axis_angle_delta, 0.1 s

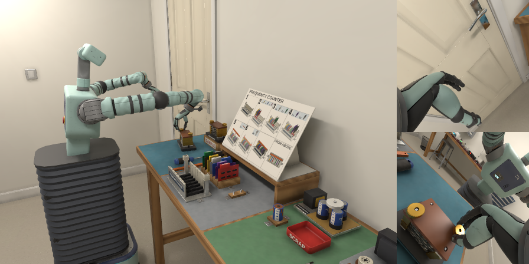R 543 -123 95, 0 0 -100, -99 11 0, 18, tips 13 23 104, 18 54 106, 3 53 105. L 562 415 147, 0 0 -100, -100 0 0, 66, tips 13 0 104, 18 -78 105, 3 -79 106. Base. Camera -41 -1680 658, 38 86 -33, 91 -41 -2

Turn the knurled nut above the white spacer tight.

right position: 0.0 0.1 0.0; rotation: 0.00 0.00 -1.00 28.0; gripper: 0.3; thumb: 0.2 1.8 -0.6; index: -0.1 -1.3 -0.5; middle: 0.0 -0.5 -0.2
left position: 0.0 0.0 0.0; rotation: 0.94 0.24 0.23 0.1; thumb: 0.0 0.0 0.0; index: 0.0 0.1 0.0; middle: 0.0 0.0 0.0
base: 0.0 0.0 0.0
